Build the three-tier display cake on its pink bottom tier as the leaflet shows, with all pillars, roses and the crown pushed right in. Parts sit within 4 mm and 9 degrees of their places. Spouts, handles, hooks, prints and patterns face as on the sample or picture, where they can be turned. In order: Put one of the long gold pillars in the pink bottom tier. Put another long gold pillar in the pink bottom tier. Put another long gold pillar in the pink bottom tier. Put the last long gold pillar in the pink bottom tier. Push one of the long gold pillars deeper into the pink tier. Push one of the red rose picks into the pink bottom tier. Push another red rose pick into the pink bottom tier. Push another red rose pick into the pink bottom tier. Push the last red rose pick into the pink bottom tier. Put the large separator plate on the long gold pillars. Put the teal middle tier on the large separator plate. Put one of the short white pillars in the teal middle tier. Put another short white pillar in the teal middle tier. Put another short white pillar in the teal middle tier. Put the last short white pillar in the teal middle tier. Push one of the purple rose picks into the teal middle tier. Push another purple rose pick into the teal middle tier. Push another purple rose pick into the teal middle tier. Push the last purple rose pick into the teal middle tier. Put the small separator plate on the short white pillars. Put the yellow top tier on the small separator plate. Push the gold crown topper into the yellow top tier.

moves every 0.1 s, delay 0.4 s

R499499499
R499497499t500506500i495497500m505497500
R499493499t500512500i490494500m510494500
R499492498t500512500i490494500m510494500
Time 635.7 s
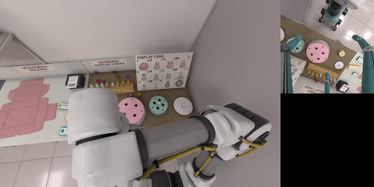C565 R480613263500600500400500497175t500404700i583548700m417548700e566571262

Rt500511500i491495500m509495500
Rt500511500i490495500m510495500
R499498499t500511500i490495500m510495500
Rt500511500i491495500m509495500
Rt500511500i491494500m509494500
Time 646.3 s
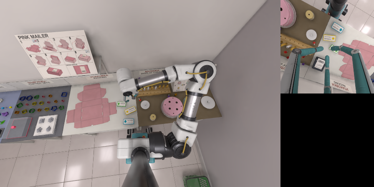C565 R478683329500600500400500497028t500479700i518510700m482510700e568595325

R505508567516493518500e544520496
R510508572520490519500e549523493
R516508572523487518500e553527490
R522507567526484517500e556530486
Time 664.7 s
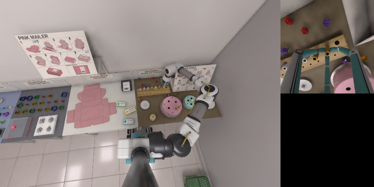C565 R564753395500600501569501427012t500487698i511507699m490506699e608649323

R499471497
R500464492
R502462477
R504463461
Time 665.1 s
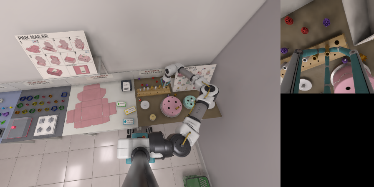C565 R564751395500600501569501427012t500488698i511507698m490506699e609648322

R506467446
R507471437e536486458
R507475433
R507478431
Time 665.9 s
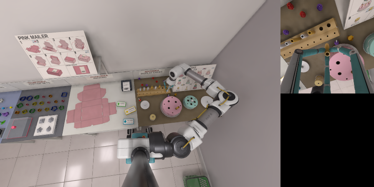C565 R567731369500600502569501427012t500488698i511507698m490506699e626639303

R507495433
R506501439
R504508455
R501513472
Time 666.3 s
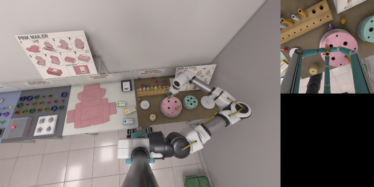C565 R570727346500600502569502427012t500488698i511507698m490506699e635641286

R500511487
hold
R499501498499500500500
hold
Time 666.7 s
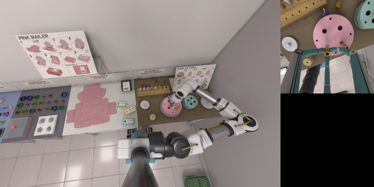C565 R572728330499600501569501427012t500488698i511507698m490506699e640646274

hold
Ri482489492m519490492
R497499500500500499500t500520492i473483486m528485485
R496500502499500498500t500525490i467480482m534482482
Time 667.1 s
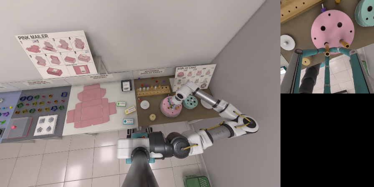C565 R572730329500600500569501427012t500488698i511507698m490506699e640646273

R494501503498500498500t500526489i466480481m534481481e496494511
R495503503
R497505501t500525490
R499506499
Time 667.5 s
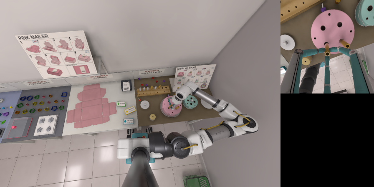C565 R572730329500600500569500427011t500488698i511506698m491506698e639646275

R500506498
R499506499
R499506499
R499507499
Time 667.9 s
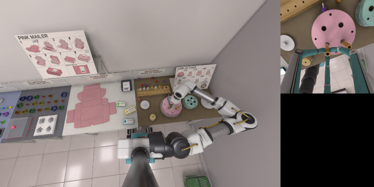C565 R571732330501600498568498427011t500488698i511506698m491506698e639644277

R499508499
R500509498i465481481m532480481
R500510498
R500511498
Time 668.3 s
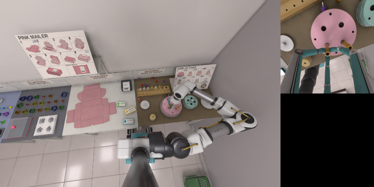C565 R571734330501600498568498427011t500488698i511506698m491506698e639645278

R500512498
R500512498
R500512498
R500512498
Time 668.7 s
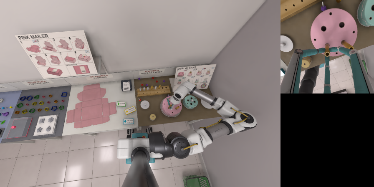C565 R571735330501600499568498427011t500488698i511506698m490505697e639645278

R500512498
R500513498
R500511498
R499499499500500500500t500526489i467481483m533482483
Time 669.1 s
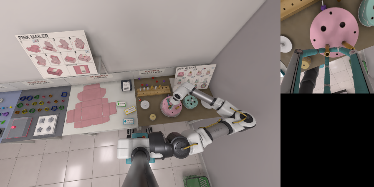C565 R571738330501600499569498427011t500488698i510506698m490505697e639646279

hold
hold
R499500498
hold
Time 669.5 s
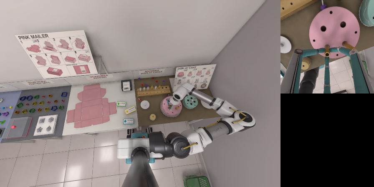C565 R572739331501600499568498427011t500488697i511506697m490505697e639646279

hold
hold
hold
hold
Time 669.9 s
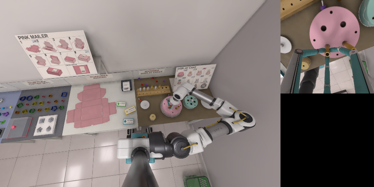C565 R571738330501600499568498427011t500488697i511507698m490506697e639646278

R500501498
R501502499m533481482
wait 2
R500500499
R500499499499500499500t500520492i475485488m526485487
Rt500507498i491495497m509495497
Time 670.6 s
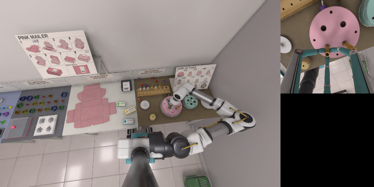C565 R572739330501600499569498427011t500488697i510506698m490506697e639646278

Rt500499500i501500500m499500500
R499499499500500500500t500499500i501501500m499501500
Rt500498500i501501500m499501500
Ri501501500m499501500
Rt500498500i502501500m499501500
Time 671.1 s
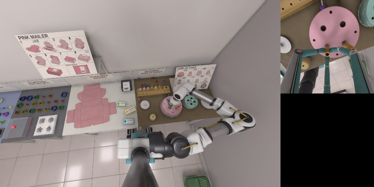C565 R572738330502600498569497427012t500487698i511507698m489506698e639646279

Rt500495500i505502500m495503500
R499497499t500494501i505502501m495503501
R499490499i504502501m495503501
R499482499t500498501m498501501
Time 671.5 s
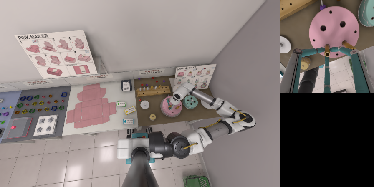C565 R572738330501600498569498427018t500485698i513508698m487507698e639646278

R498474501
R497470505t500501501i500500501m501500501
R493475518t500504499i495497498m506497498
R489483532t500501500i499500500m501500500
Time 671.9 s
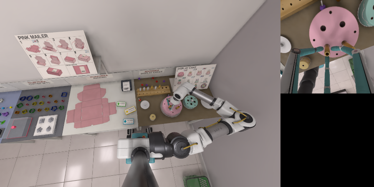C565 R572735330501600498569498427030t500479699i518511699m481510699e639646278

R484494547e483485541
R481502558t500498501
R480507563501500500500
R480511564
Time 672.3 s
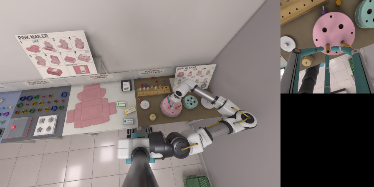C565 R570728335501600498569498427023t500481699i515509698m485509698e637643282

R480514564
R479516564e466501547
R479518564502500501500
R480519563
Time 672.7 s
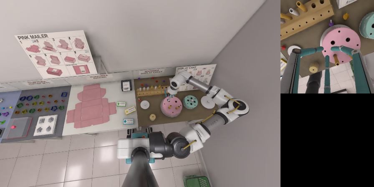C565 R565730354502600498569497427028t500479700i517510699m483510699e629639298

R482520559
R483520554
R486518542
R489515529
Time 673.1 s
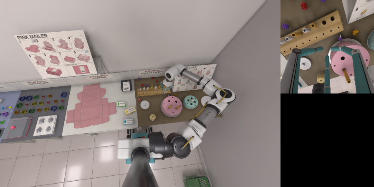C565 R558735375501600498569498427028t500479700i517510699m483510699e617639314

R494509515
hold
R499500501
hold
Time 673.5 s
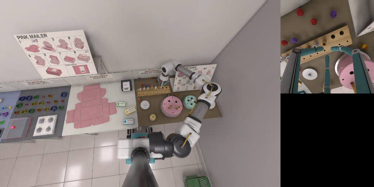C565 R554742390500600498569498427028t500479700i517510699m483510699e606644324

hold
R499503500
R499507500
R499514500501500500500
R499519500
R499519500
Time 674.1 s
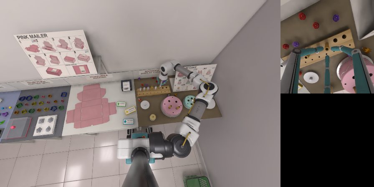C565 R553743392500600499569499427028t500479700i517510699m483510699e605645325

R499515499
R499509499
hold
hold
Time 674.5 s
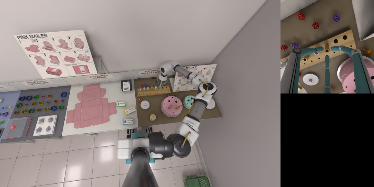C565 R553748393500600500569500427028t500479700i517510699m483510699e604647325

Rt500503500i498499500m502499500
Rt500509500i494496500m507496500
Rt500502500i499499500m502499500
Rt500507497i491495497m509495497
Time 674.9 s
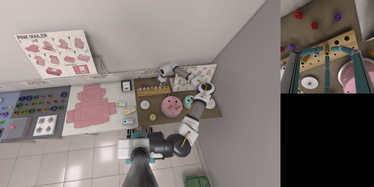C565 R553751393500600500569500427028t500479700i517510699m483510699e604649326

Rt500504500i497498500m503498500
Rt500504501
Rt500503499i496497498m505497498
Rt500509495i487492494m513492494
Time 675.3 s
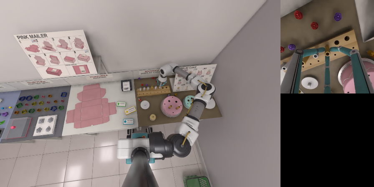C565 R553751393500600500569500427017t500485699i513508699m488507699e604649326

R499498499t500514493i481488491m520489491
R499492499i482489492m518490492
R499483499e502493498
R500473498t500512496m518489492e504485496
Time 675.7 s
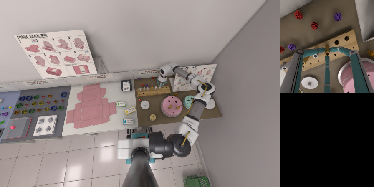C565 R553751393500600500569500427013t500487699i511507698m489506699e604649326

R503466495e508484493
R511464485e518484485
R519465474e528484475
R529468462
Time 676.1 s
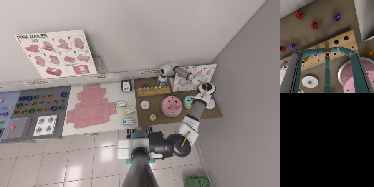C565 R553748393500600500569500427012t500488698i511507698m490507698e604647325

R535471455
R538475451
R540478449
R540481448
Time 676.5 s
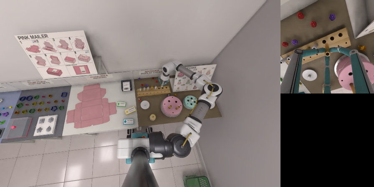C565 R559737387500600500569500427012t500488698i511507698m490506698e612641319

R541482448
R540485448
R540489448
R538495451
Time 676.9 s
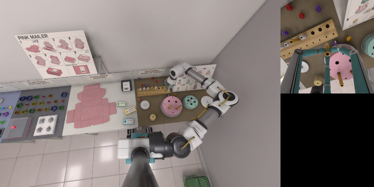C565 R572730371500600501569500427012t500488698i511507698m490506698e626640302

R533500456
R524507468
R513511481
R505510491
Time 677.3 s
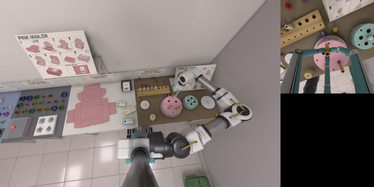C565 R585726355500600501569501427012t500488698i511507698m490506698e637643283

hold
hold
Ri481490492
hold
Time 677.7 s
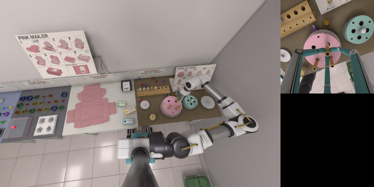C565 R591729347500600500569500427012t500488698i511507698m490506698e640646273

hold
R499500499499500500500t500519492i473484486m528484485
R499502500497500499500t500524490i467481482m534481481
R499504500497500498500i467480482
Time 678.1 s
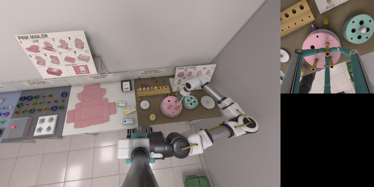C565 R592730347500600500569500427012t500488698i511507698m489506698e640646273

R498506500t500524490m534481481
R499506499499500499500
R499506499
R499506499
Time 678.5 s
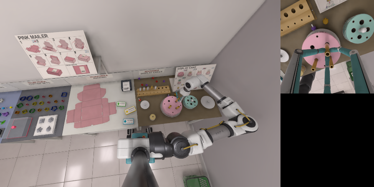C565 R592731347501600498569498427011t500488697i510507698m490506698e639646275

R499506499e499499500
R499507499
R499508499
R500509498
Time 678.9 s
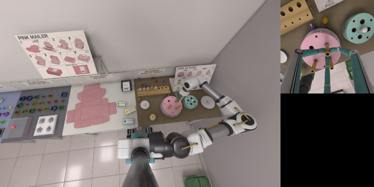C565 R592733347502600497569496427011t500489697i511507698m490506698e639646276

R500510498
R501511497
R500513498
R500514498
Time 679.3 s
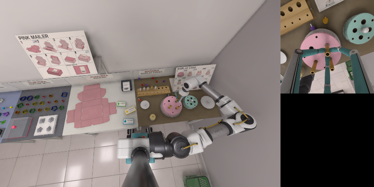C565 R592735348502600497569497427011t500489697i511507698m491506698e639646277

R500514498
R501513497
R501513497
R501512498
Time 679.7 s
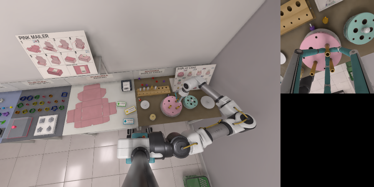C565 R592737348502600497569497427011t500489697i511507698m491506697e639647278

R500511498t500523491i466481482
R500499500500500500500t500525490i467481483m532480483
R500499499
hold
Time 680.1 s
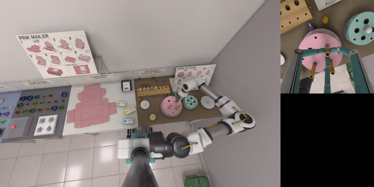C565 R592739348502600497569497427011t500489697i511507698m491507697e639647278

hold
hold
hold
R499499499
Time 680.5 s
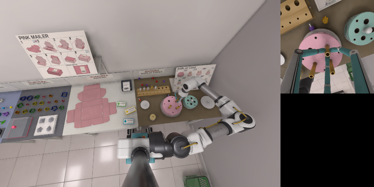C565 R592739347502600497569497427011t500489697i511507698m490507698e639647277

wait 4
R499499499
hold
hold
Rm533481482
Rt500515495i480488491m521488491
Rt500503499i496498499m504498499
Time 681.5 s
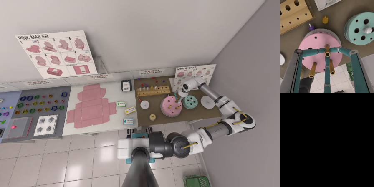C565 R592739347502600497569497427014t500487698i512508698m489507698e639647277

Rt500499500i501500500m499500500
R499499499t500499500i501501500m499501500
Rt500498500i501501500m499501500
Rm499500500
Ri501500500
hold
Rt500497500i503501500m496502500
R499500498t500495501i504502500m495503500
R499497498t500494502i504502501m495503501
R499491498i503502501
R499481499i502501501
R497472500500499500500t500499500m499500500
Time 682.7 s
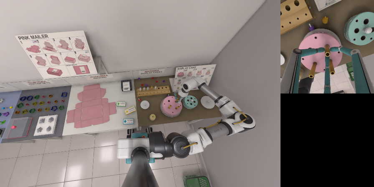C565 R592739347502600497569497427023t500483698i516509698m484510698e639647277

R492470504500498500500t500501500i499499500m501499500
R481474512500497500500t500501500i499499500
R468483521500495500500
R456492530500493500500
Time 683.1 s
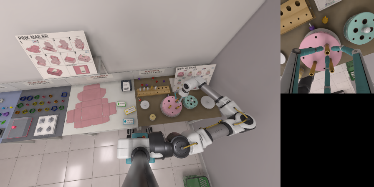C565 R592735347502600497569497427030t500479699i518511699m482511699e639647276

R448500535500491500500e475487554
R445505538500490500500
R444508539501489500500
R444510539501488501500
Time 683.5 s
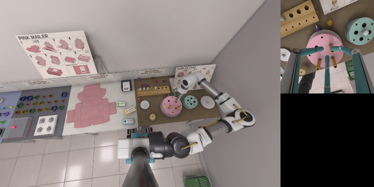C565 R584728353502600497572497431028t500480699i518510699m483510699e636644285

R445513538502488501500
R445514537502488501500
R445515537502488501500
R446516537501488501500
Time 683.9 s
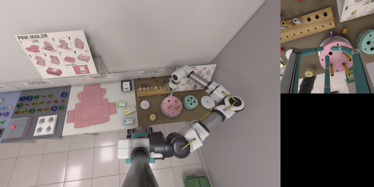C565 R566730365502600497580497440028t500480699i517510699m483510699e625640304

R447518537501489501500
R450519534501491501500e455510535
R456518529501492501500e459510529
R467516522e468510521
